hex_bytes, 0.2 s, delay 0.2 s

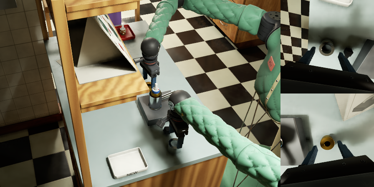R 55 1137 1312, 0 100 0, -49 0 87, 66. L 156 1117 933, 0 100 -1, -30 0 95, 76. Base. Camera 1185, 1 68 73, 100 -1 0

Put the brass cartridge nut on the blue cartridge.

8027FE8578008008006628008008008008008004FB800800800
